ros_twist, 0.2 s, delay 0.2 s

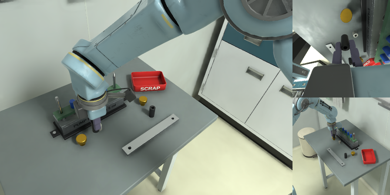R 617 184 89, 0 0 -100, 99 -14 0, 18. Camera 297 335 527, 50 -52 -69, -65 -75 8

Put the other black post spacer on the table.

twist: {linear: {x: -0.024, y: -0.013, z: -0.058}, angular: {x: 0.00, y: 0.00, z: -0.04}}
gripper: {position: 0.000}
